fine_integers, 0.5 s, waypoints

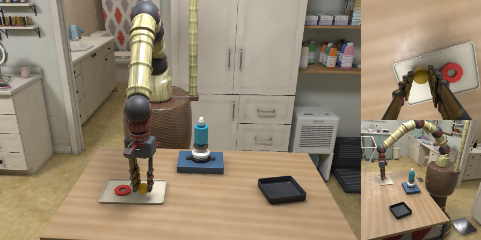R 722 13 913, -1 1 -100, -26 -96 0, 34. Base. Camera 1662 164 1545, -92 -2 -39, -2 100 -1
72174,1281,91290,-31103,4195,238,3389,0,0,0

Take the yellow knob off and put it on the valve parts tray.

72174,1281,88690,-31118,4221,130,2391,-2,-6,-1
